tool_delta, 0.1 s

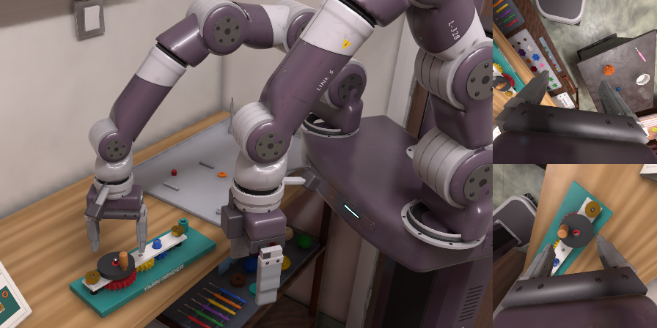R -218 646 827, -1 100 0, -100 -1 -2, 80. L 33 510 599, 0 100 0, 36 0 -93, 94. Base. Camera 743, 2 48 87, 100 -5 0

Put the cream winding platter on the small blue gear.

R454480488501500495500 L500500500500500500500 B500500500
